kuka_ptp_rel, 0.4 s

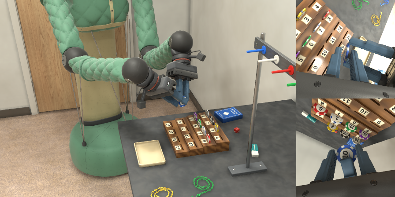R joints 55 1 -16 55 -123 87 77, 1042 16 150, 11 72 -68, -81 -32 -48, 37. L joints 42 -10 -4 80 6 -81 24, 1031 35 159, 61 -26 -75, 11 -91 41, 17. Torso joints 695. Camera 2045 -497 774, -82 32 -47, 38 92 -4

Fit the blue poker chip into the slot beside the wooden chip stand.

R: GRIP(0.2)
L: PTP_REL {A1 0.08, A2 0.00, A3 0.02, A4 -0.09, A5 -0.01, A6 -0.05, A7 0.00}
L: GRIP(0.0)
